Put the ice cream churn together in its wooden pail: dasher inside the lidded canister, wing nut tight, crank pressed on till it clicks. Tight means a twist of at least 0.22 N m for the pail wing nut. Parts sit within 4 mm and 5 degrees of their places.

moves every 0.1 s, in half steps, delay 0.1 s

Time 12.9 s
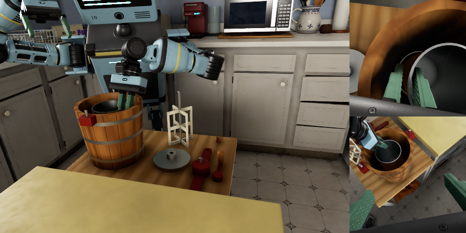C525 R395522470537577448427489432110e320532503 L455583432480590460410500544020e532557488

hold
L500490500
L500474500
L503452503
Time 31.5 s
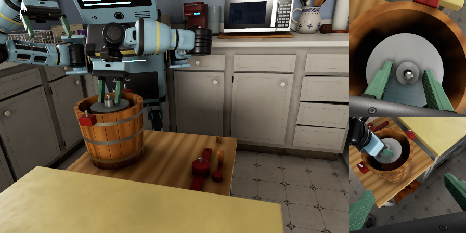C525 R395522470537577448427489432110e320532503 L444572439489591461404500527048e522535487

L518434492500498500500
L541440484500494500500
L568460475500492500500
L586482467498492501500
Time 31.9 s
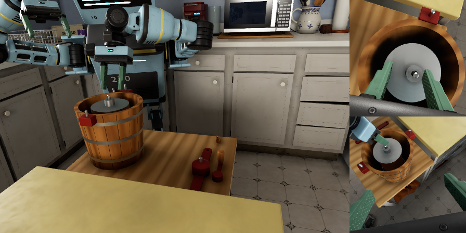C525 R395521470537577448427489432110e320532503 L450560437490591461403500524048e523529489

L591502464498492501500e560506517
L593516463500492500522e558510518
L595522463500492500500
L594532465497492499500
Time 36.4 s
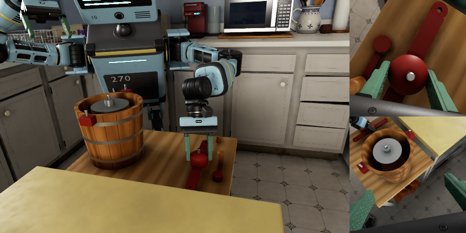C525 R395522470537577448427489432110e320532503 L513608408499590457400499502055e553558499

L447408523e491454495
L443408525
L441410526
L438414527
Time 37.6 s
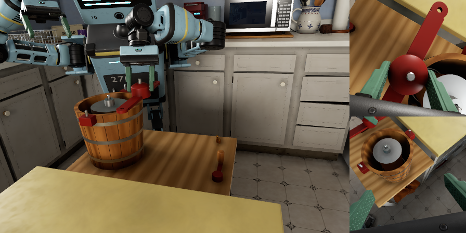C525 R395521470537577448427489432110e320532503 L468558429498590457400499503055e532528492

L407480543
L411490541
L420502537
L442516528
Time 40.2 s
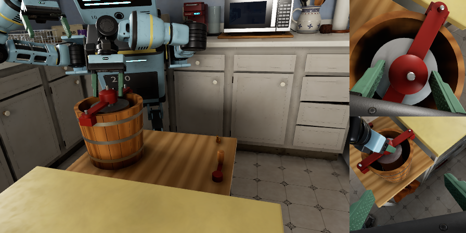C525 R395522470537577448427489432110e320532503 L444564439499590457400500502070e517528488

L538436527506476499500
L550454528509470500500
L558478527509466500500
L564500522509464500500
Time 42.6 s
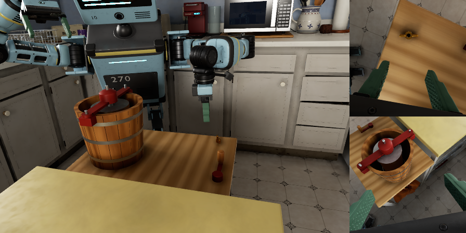C525 R395521470537577448427489432110e320532503 L527598454505600499489500401058e571546516

L542556501499476507500
L527546501499486503500
L513532501500492500500
hold
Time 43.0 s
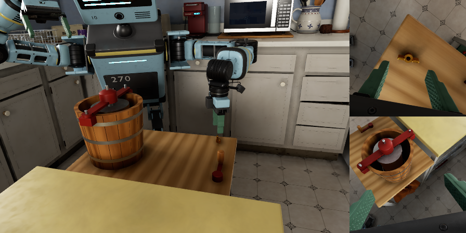C525 R395521470537577448427489432110e320532503 L537610454500600500508500400058e576552521

hold
L500498500
hold
L500500500
hold
L500512500500502500500
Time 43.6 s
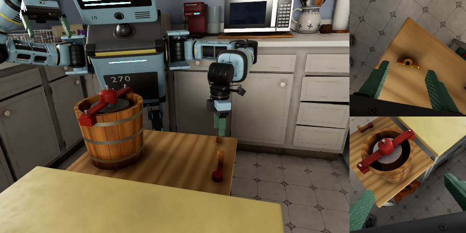C525 R395521470537577448427489432110e320532503 L537611454500600500508500400058e576552521

L500532500500504500500
L500544500500504500500
L499544498
L500532500500502500500
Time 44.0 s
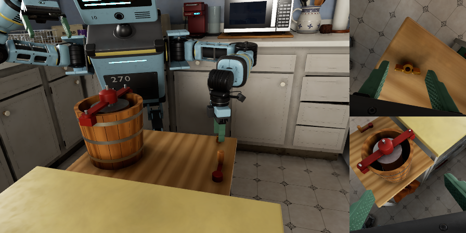C525 R395521470537577448427489432110e320532503 L537619454500600500506500400058e575556521

L500514500
L500502500
hold
L500500500500500500460
L500500500500500500460
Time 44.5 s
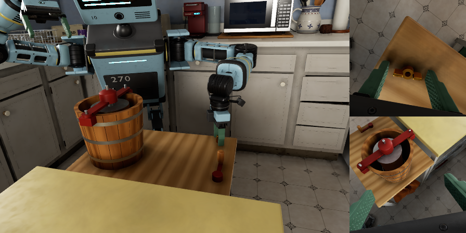C525 R395521470537577448427489432110e320532503 L537621454500600500505500400057e575556521

L500500500500500500460
L500500500500500500490
L500500500500500500490
L500500500500500500490
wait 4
L496480502
L488460503
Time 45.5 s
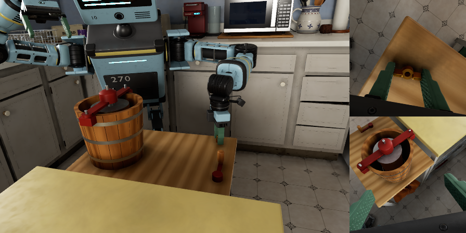C525 R395522470537577448427489432110e320532503 L537621454500600500505500400041e575556521

L469440505500504500500
L449432509500508500500e488470483
L433428512500510500500e483466477
L423430514500510500500e479470472
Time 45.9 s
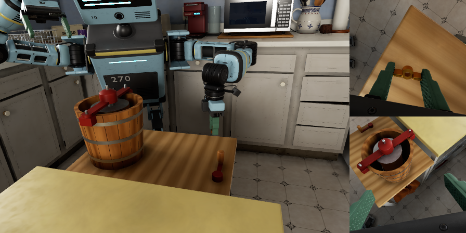C525 R395521470537577448427489432110e320532503 L529607456500600499502499400041e573550518

L421436515502510499500e476472469
L419436514503510501500
L417438515501510502500
L417440515500508500500
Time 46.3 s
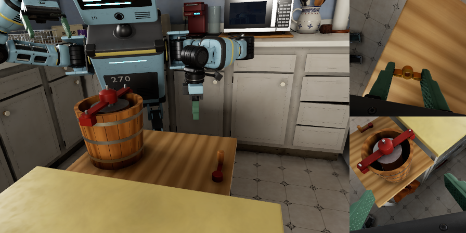C525 R395521470537577448427489432110e320532503 L511593459500600500494500400041e567544511

L417442515500508500500
L417442515500510500500
L417442515500510500500
L417440515500510500500e442456467
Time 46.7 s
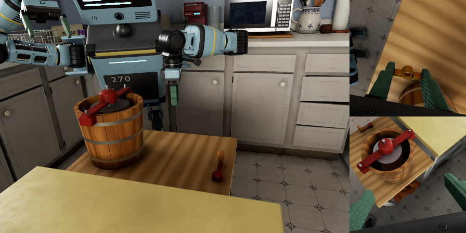C525 R395521470537577448427489432110e320532503 L495582462501600500488500401041e559539504

L417442515501510502500
L415442516501510502500
L414446514500510500500
L414448514500510500500
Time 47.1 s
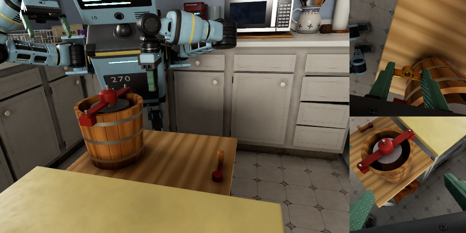C525 R395521470537577448427489432110e320532503 L476569465500600500481500402041e545530497

L415458516500510500500
L423474514500510500500
L443498510
L467516506501504502500
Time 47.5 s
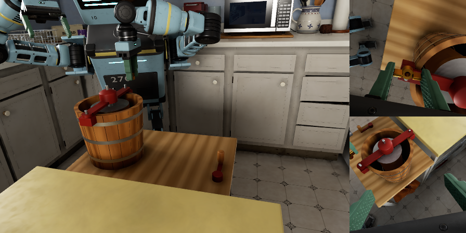C525 R395521470537577448427489432110e320532503 L458560469501600500473500404041e529524492

L486516502
hold
hold
hold
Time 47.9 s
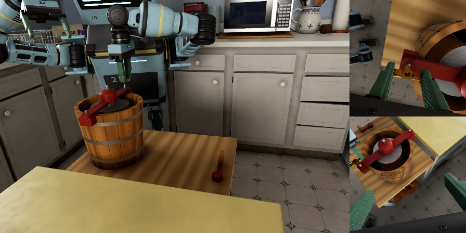C525 R395521470537577448427489432110e320532503 L454562469500600500472500404041e526524491

L497508499
L495516498
L495520498499500498500
L497520499
L500520500
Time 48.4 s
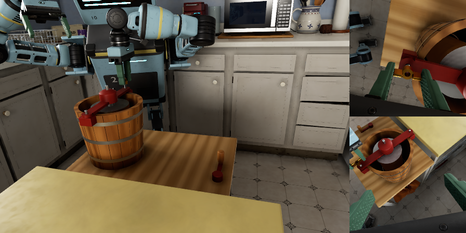C525 R395522470537577448427489432110e320532503 L453565469501600500472500404041e525526490

L502516499498508501500
L499510498498546501500
L499510498500588500500
L500510500499608503500
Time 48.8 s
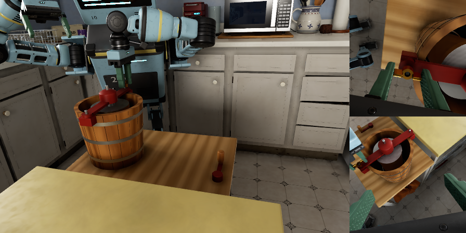C525 R395521470537577448427489432110e320532503 L453567469501600499450500413041e525529490

L500510500499604503500
L502510499498566501500
hold
hold
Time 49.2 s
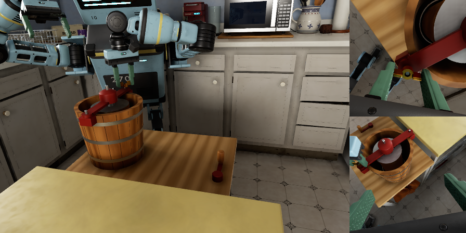C525 R395522470537577448427489432110e320532503 L453567469500600499410500456041e525531489

hold
L503510501500502500515
hold
hold
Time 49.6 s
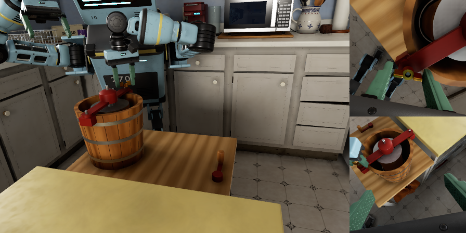C525 R395522470537577448427489432110e320532503 L453568469501600499410500457056e525532489

hold
L501492493e502482505
L508482479e502468510
L498480466e490470507
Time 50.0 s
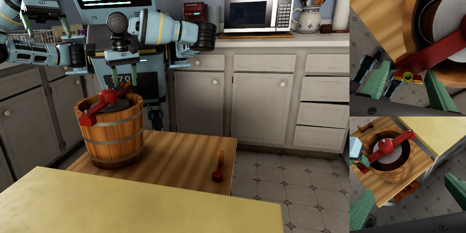C525 R395521470537577448427489432110e320532503 L453567468500600499410500457056e526531489

L471490458
L451496467
L448502486
L455500511
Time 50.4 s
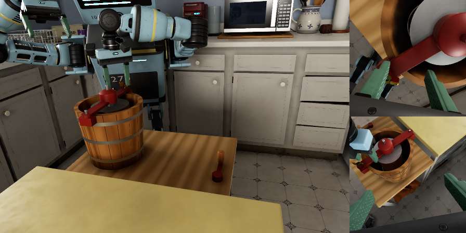C525 R395522470537577448427489432110e320532503 L445565461501600499410500457056e516527488

L464500538
L481500552
L502500554
L527498536
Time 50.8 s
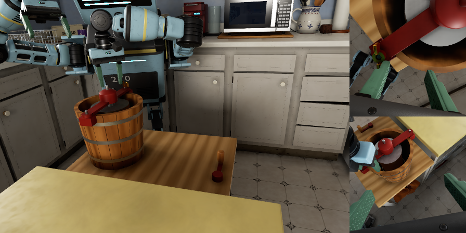C525 R395522470537577448427489432110e320532503 L441565468500600499410500457056e513526488

L544500511
L546500486
L538500462
L517500449
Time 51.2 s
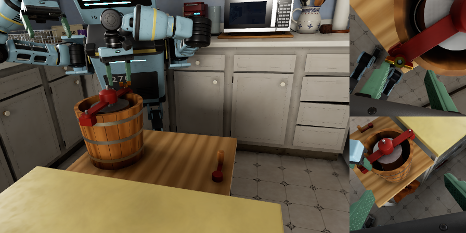C525 R395521470537577448427489432110e320532503 L449565468500600499410500457056e522527489

L493502449
L470502467500500500500
L456502493
L456500519
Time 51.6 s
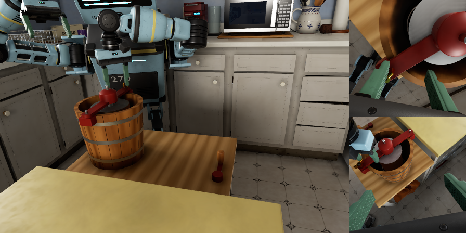C525 R395521470537577448427489432110e320532503 L446565461500600500410500457056e518527488

L464500542
L484500553
L510500552
L533500531
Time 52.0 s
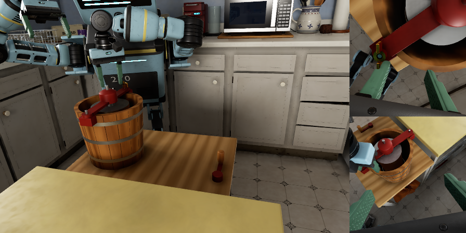C525 R395522470537577448427489432110e320532503 L442566470500600498410499457055e516526488

L545500504
L542500477
L531500456
L510500448
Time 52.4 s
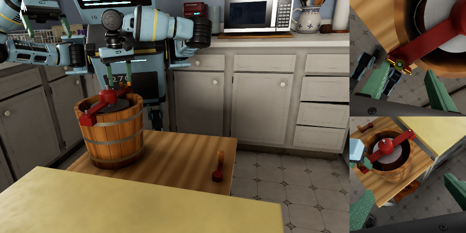C525 R395521470537577448427489432110e320532503 L450566467500600499410499457056e522528489

L485502452
L465502476
L453500503
L456500528
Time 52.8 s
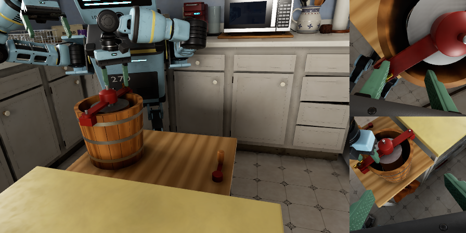C525 R395522470537577448427489432110e320532503 L444566461500600500410500457056e515528488

L469500549
L493500553
L518498547e532490508
L538500522
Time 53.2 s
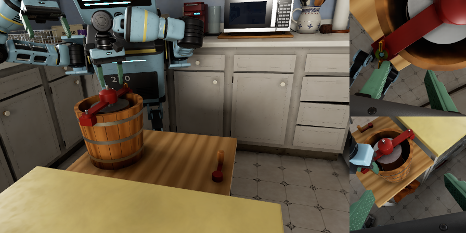C525 R395522470537577448427489432110e320532503 L442566471500600499410499457055e516526489

L546500495
L541500469
L524500450
L503502446
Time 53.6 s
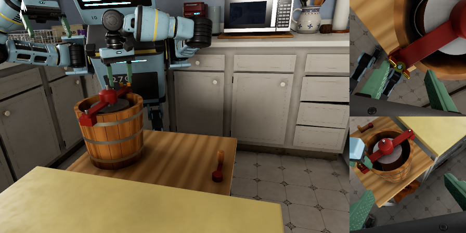C525 R395521470537577448427489432110e320532503 L450566466500600499410499457056e522527489

L478502460
L460502485
L452500510
L461500535
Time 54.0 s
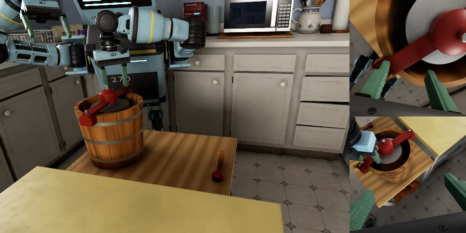C525 R395521470537577448427489432110e320532503 L444566462500600499410500457056e514527488

L477500552
L500500555
L526500539
L531500521
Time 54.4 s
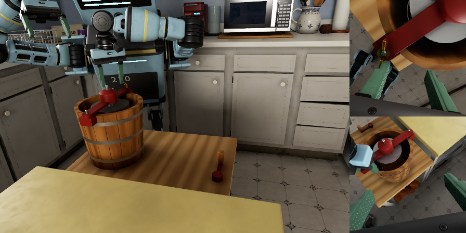C525 R395521470537577448427489432110e320532503 L443566471500600498410499457055e517527489

L520500511
hold
hold
hold
L516500486
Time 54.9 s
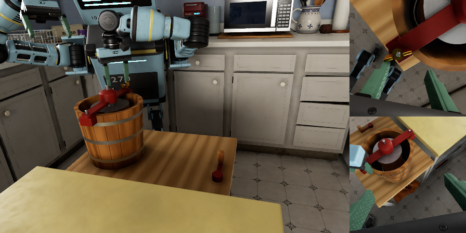C525 R395522470537577448427489432110e320532503 L445566472500600499410500457056e519527489

L532500473
L529500457
L519502454
L516510491
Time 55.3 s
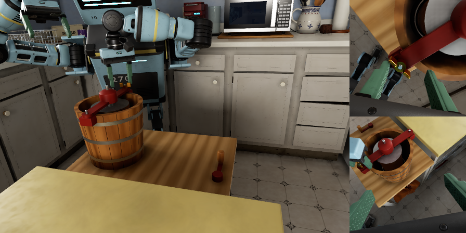C525 R395521470537577448427489432110e320532503 L450566466500600499410500456056e522528489

L516514532
L511510535
hold
hold
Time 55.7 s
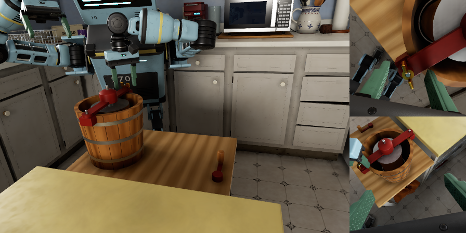C525 R395521470537577448427489432110e320532503 L453568470500600499410499457056e526529490

L500500500500500500460
L500500500500500500460
L500500500500500500460
L500500500500500500463
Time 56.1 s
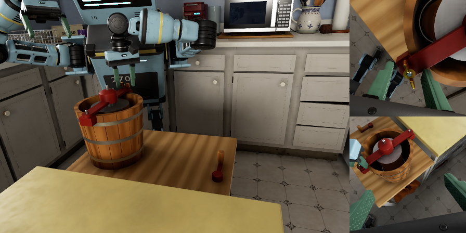C525 R395521470537577448427489432110e320532503 L453568470500600499410499456030e526529490

hold
hold
L503500501500506500500
L503500501500542500500
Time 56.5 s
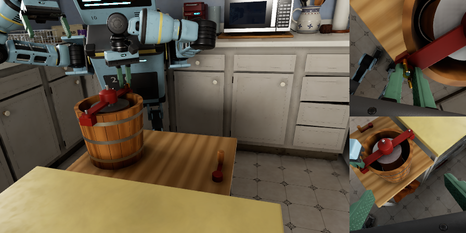C525 R395522470537577448427489432110e320532503 L452568470500600499410499457016e526529490

L503500501500580500500
L503500501500596500500e501510497
L503500501498600501500e506492504
L503500501498602501500
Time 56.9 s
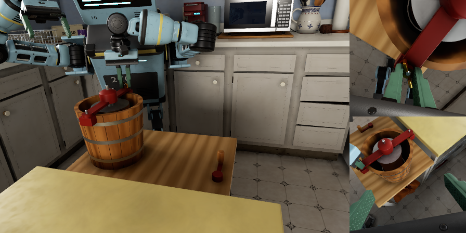C525 R395521470537577448427489432110e320532503 L452569470500600499400500503016e526531489

L503500501500600500500e499506498
L503500501500600500500e499506498
L501500502500594500500e499490503
L501500502500562500500
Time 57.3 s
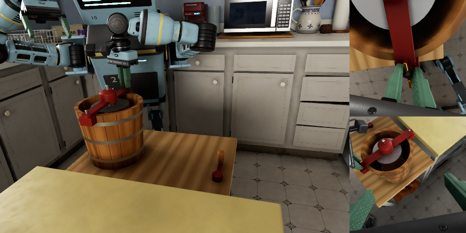C525 R395522470537577448427489432110e320532503 L453569470499600500435500576016e526530489

hold
hold
hold
L501500502501504502518
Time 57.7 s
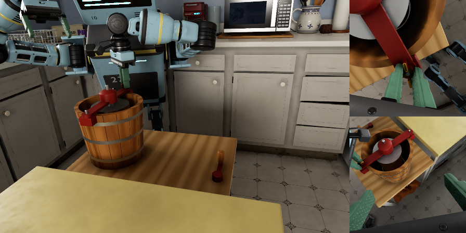C525 R395522470537577448427489432110e320532503 L453569470500600500449500586016e526530489

hold
hold
hold
L502490499
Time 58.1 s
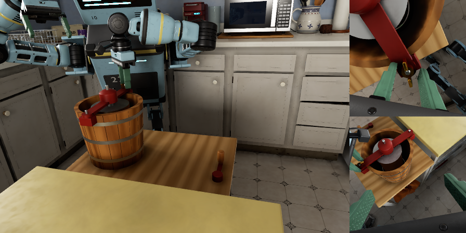C525 R395521470537577448427489432110e320532503 L453569470499600500450500587034e526530489

L501470497
L514458487498496501500
L534460474497490503500
L558476457496482506500
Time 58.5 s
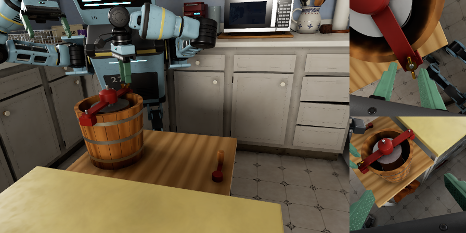C525 R395521470537577448427489432110e320532503 L456561467498600499447500585034e528527491

L572496444493478510500e562504521
L578514439491476510500
L580526439491474510500
L577534438493476510514
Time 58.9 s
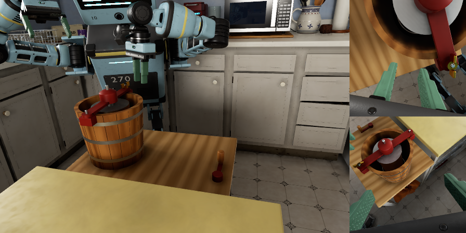C525 R395521470537577448427489432110e320532503 L473563454491599492433499574034e542531495

L577538436491476508500
L574542435490476507500
L570544436490476507500
L568548435490476507500
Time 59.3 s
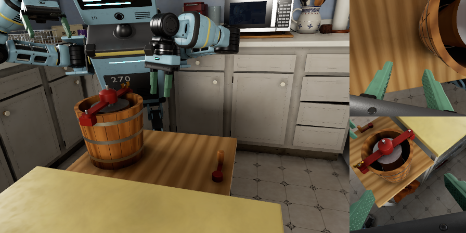C525 R395521470537577448427489432110e320532503 L489572440487598484421500561048e552538499

L567550433490476507500
L565552434490478507500
L565552434489478505500
L565554434489476505500
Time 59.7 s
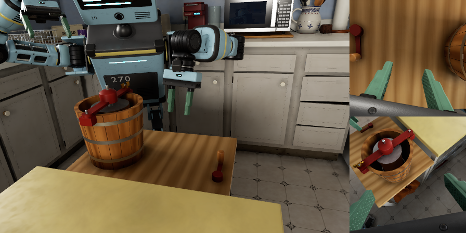C525 R395521470537577448427489432110e320532503 L502582427486596475412499548048e556544501

L563552435489476505500e505522502
L565556434486476504500
L562556433486476504500
L558560437488476503500
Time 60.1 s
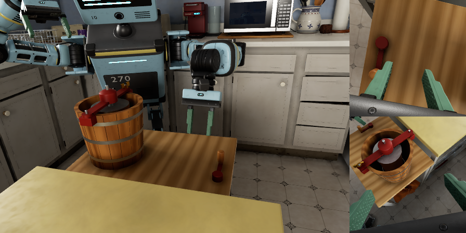C525 R395521470537577448427489432110e320532503 L516594413488593465405500532048e557550501

L550562441488478503500
L538560453490482502500
L521546469
L508530483497496499500
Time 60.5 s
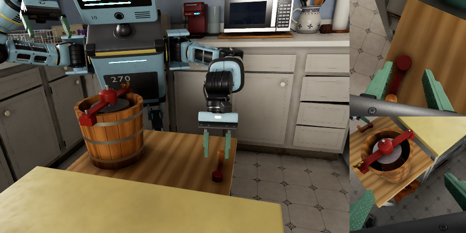C525 R395521470537577448427489432110e320532503 L527608401492590457402500517048e553558499

hold
L499502498
hold
hold
hold
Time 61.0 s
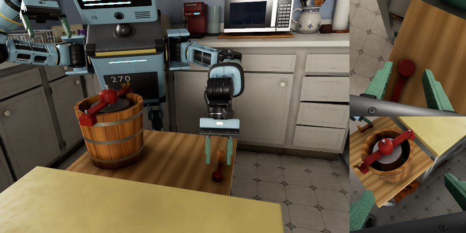C525 R395521470537577448427489432110e320532503 L527610400493590456401500516048e553559498

L499512498
L500526496
L499538494
L501540493
L499534494
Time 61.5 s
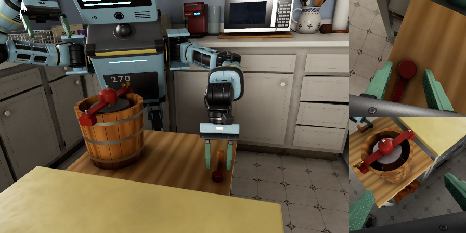C525 R395522470537577448427489432110e320532503 L527616399493590456401500517048e551562497

L500526496
L498514496
hold
hold
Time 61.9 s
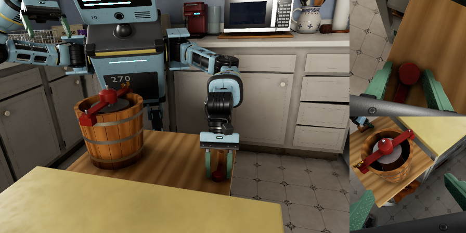C525 R395521470537577448427489432110e320532503 L527620398493590456401500517048e549564497

L500500500500500500460
L500500500500500500460
L500500500501500502462
hold
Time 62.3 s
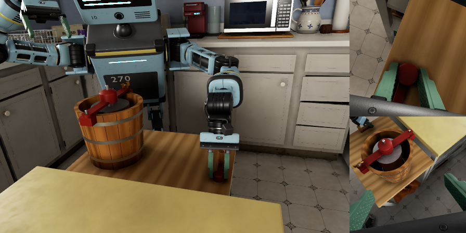C525 R395521470537577448427489432110e320532503 L527620398493590456401500517031e549564497

L500500500500500500500
hold
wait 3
L496480502
L489458505
